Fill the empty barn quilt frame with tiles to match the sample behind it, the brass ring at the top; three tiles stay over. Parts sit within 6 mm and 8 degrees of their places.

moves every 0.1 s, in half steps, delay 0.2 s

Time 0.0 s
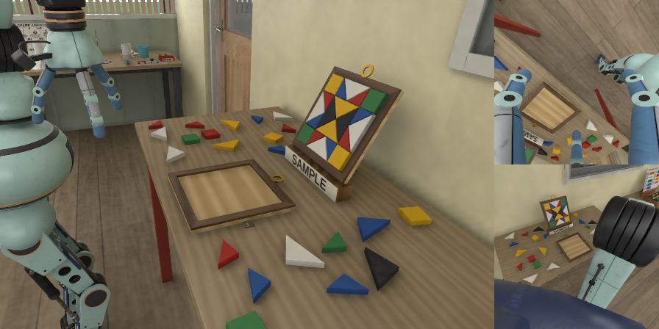C528 R423554404500600500441499580142t500418647i571541647m429541647e370450457

hold
R500504500
R499514499499500501500e501514501
R497526497e503530506
R496538498e501546507
R493546495499502501500e503550506
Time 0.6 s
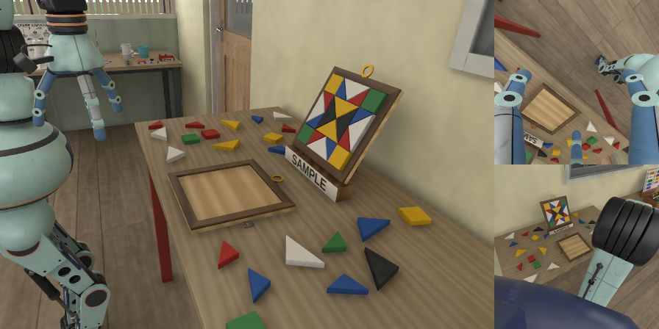C528 R423557404499600499441500580142t500418647i571541647m429541647e370451457

R492556494497502503500e506552500
R492558494498500504500e504550499
R492552494498500504500e503548500
R492544494497500503500e500544503
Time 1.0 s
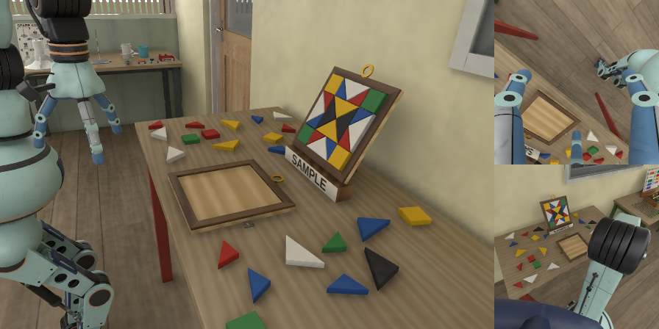C528 R421568403497600498441500581142t500418647i571541647m429541647e371461458

R493542495e500542503
R494540497499500501500e500542503
R497538497e500542503
R497542497499500501500e501542501
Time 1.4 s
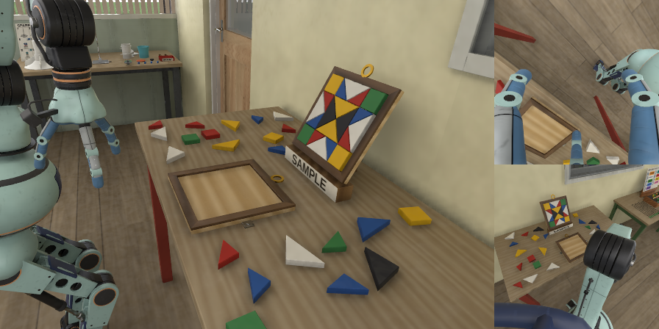C528 R419577401495600497441500581142t500418647i571541647m429541647e372472458

R497540497e503542500
R496540498500500503500e501540501
R497540500e503540503
R500542500499500501500e504540502
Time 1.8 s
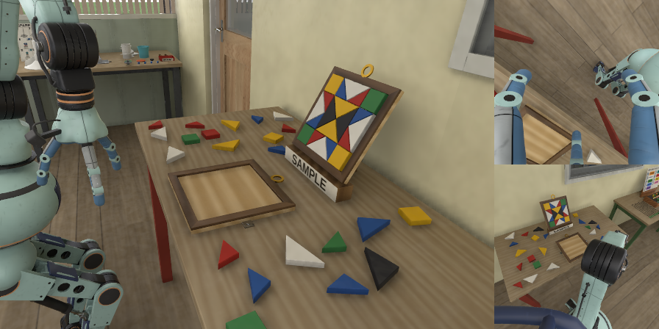C528 R418587401494600496441500581142t500418647i571541647m429541647e372481459

R501540499e503540503
R500530500e501538507
R500516500e498526507
R500506500
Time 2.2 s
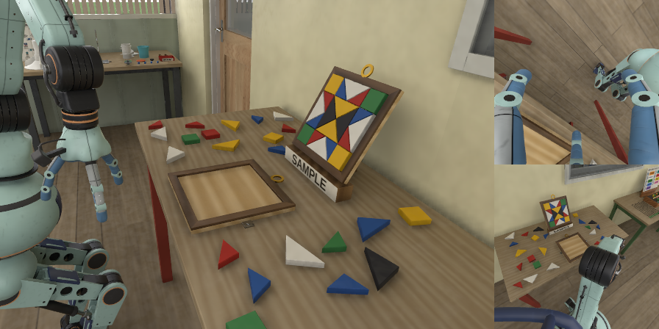C528 R418596401493600495441500581142t500418647i571541647m429541647e373490459

hold
hold
hold
hold
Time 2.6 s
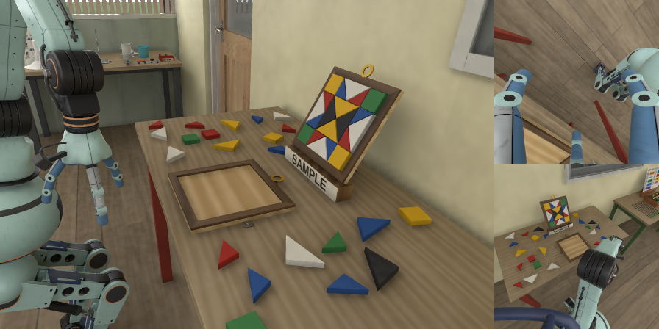C528 R418597401493600495441500581142t500418647i571541647m429541647e372493460

B502499499
B509497495
B521494488
B533490481
B544487474
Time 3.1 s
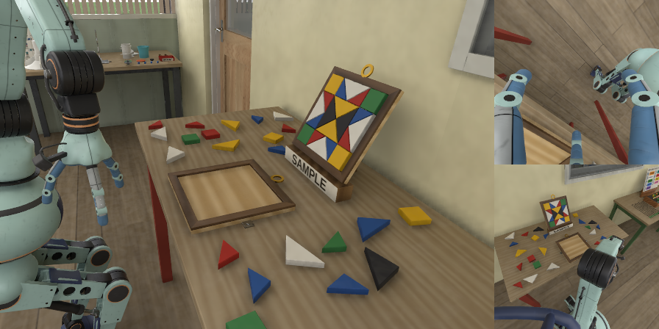C528 R419597400493600496442500581142t500418647i571541647m429541647e374493460

B552484470
B557482467
B559481466
B559481465
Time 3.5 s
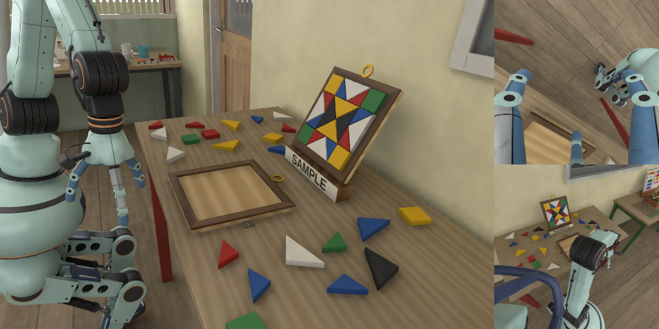C528 R431597401493600496448500585142t500418647i571541647m429541647e390493464

B556482467
B550484470
B542487475
B533491481
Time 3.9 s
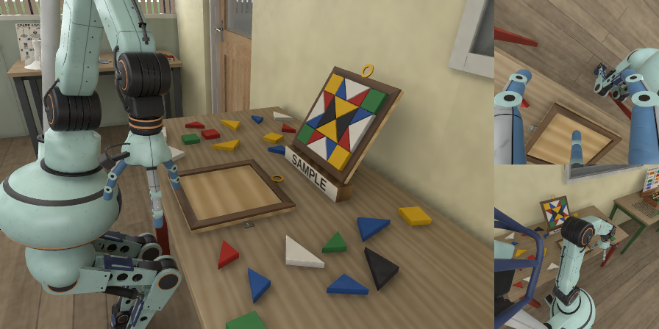C528 R449597401492600497457500590142t500418647i571541647m429541647e415493467

B521494488
B509497495
hold
R496500498500500500500
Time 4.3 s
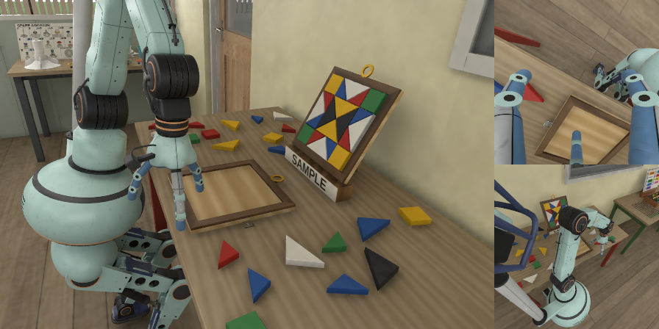C528 R460597400492600497463500593142t500418647i571541647m429541647e429493468

hold
hold
hold
hold
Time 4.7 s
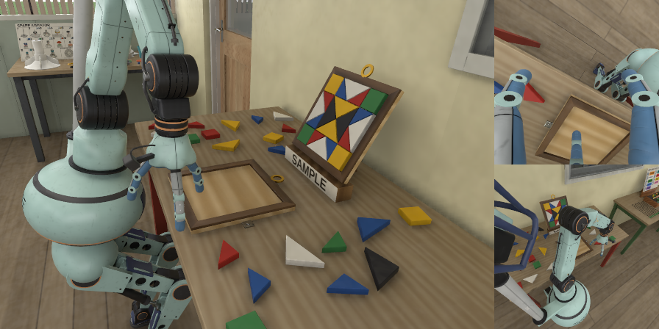C528 R459597399492600497463500593142t500418647i571541647m429541647e429493468

hold
hold
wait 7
R515502481502516490500t500504500i496498500m504498500
R532504458504534483500t500512500i490494500m510494500
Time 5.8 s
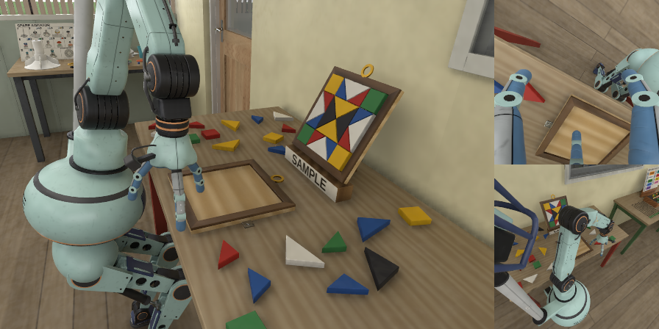C528 R460597399492600497463500593142t500418647i571541647m429541647e430493468

R550506433504550486500i490494500m510494500
R565508420500564494500t500509499i491495499m509495499
R571506414500570500500t500506500i491495500m509495500
R571502414500570500500t500506500i490495500m510495500
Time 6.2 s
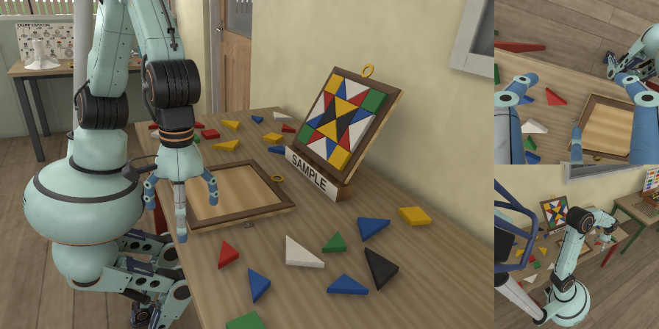C528 R468598389500600500491500600124t500430647i561535647m439535647e433496460

R571502414499568499500t500506500i490494500m510494500
R572504413499570499500t500507500i490494500m510494500
R572506413499570499500t500507500i490494500m510494500
R571512414499568499500t500508500i491495500m509495500
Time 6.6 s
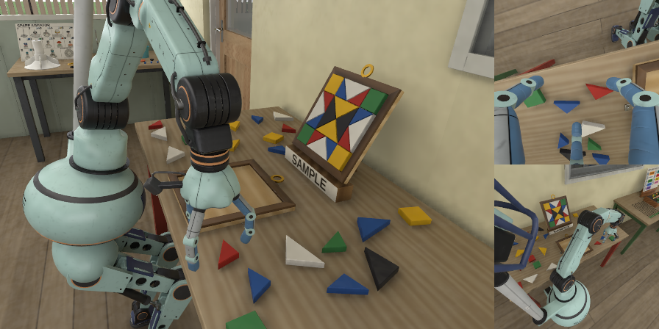C528 R484599370499600501543500590101t500438647i549528647m451528647e442509443

R563536421497562497500t500508500i496498500m504498500
R556558430497556497500t500509500i497498500m503498500
R541560450499542499500t500509500
R527550467499528499500t500500499i495497499m505497499
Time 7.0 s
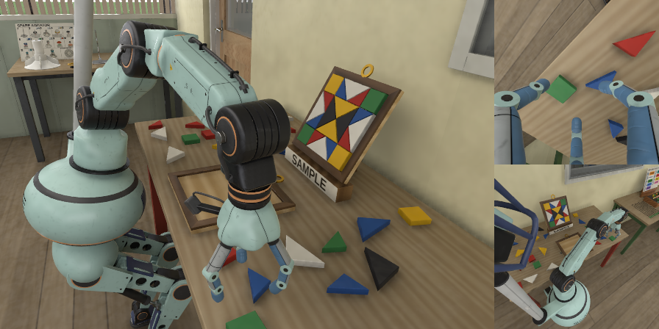C528 R498604352499600501581500559081t500447647i540523647m460523647e450530425

R515528484499514499500t500503499i491495498m509495498
Rt500502500i498499500m502499500
Rt500507500i496498500m504498500
Rt500502501i505503501m495503501
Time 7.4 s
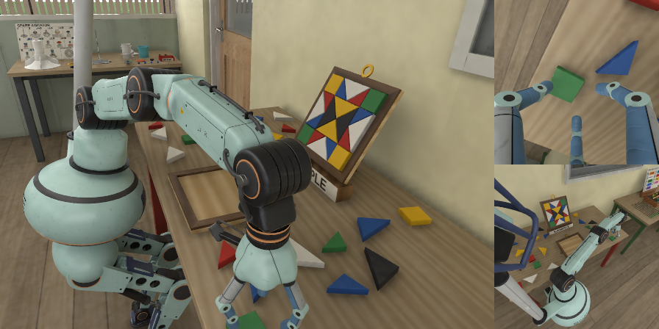C528 R504612346500600500590500543068t500453646i534520646m466520646e454549417

Rt500493500i498499501m502499501
Rt500493500
Rt500493500
Rt500493500i497498500m503498500
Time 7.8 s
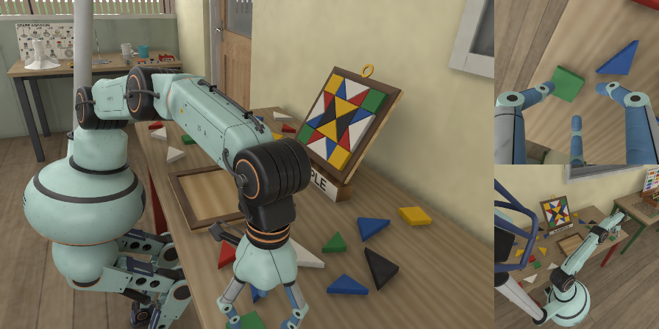C528 R504612346500600500590500543069t500452647i535520647m465520647e454549417

Rt500493500i497498500m503498500
Rt500494500i497498500m503498500
Rt500495500i497498500m503498500
Rt500496500i497498500m504498500
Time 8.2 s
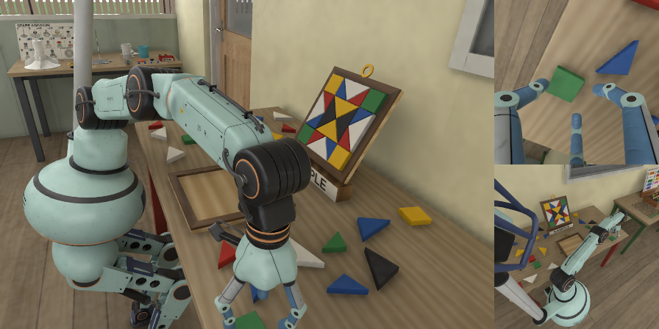C528 R504612346500600500590500543069t500444647i531518647m469518647e454549417

Rt500497500i496498500
Rt500497500
hold
hold
